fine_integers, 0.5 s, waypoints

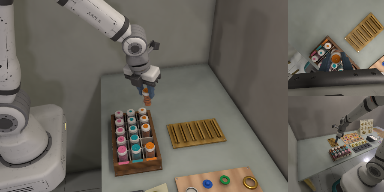R 483 56 179, 16 16 -98, 72 -70 0, 30. Base. Camera 347 -622 704, 14 78 -61, 97 -22 -5
48278,5573,17859,-28002,-11882,-3177,3004,0,0,0

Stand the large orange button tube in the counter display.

46093,-3337,13300,-28711,-10607,-3127,2513,-3,0,0
